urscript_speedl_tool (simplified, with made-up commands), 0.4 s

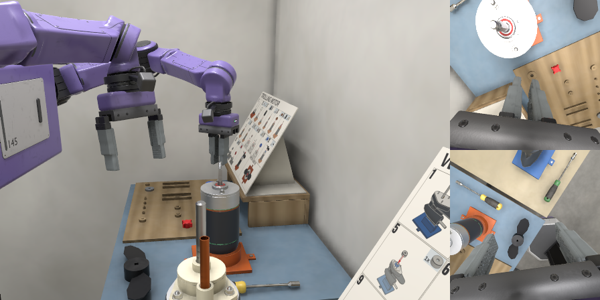R -163 200 686, 13 98 -12, -66 0 -75, 94. L -15 289 977, 0 100 0, -89 1 46, 15. Base. Camera 535, 0 26 97, 100 0 0

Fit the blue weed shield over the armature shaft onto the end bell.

right: speedl(in_tool([0.000, 0.000, 0.000, 0.00, 0.00, 0.00]), a=5)
right: rq_move(0)
left: speedl(in_tool([-0.153, 0.079, 0.067, -0.01, 0.00, -0.71]), a=5)
left: rq_move(108)
set_base([0.000, 0.000, 0.000])
